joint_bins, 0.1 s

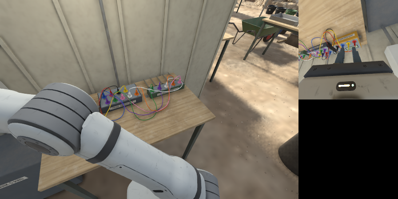R joints -73 41 72 -35 62 89, 370 614 253, 53 -1 -85, 2 100 0, 24. Torso joints 500. Base. Camera 3 143 732, 69 -7 -72, -9 -100 0

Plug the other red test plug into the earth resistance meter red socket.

done
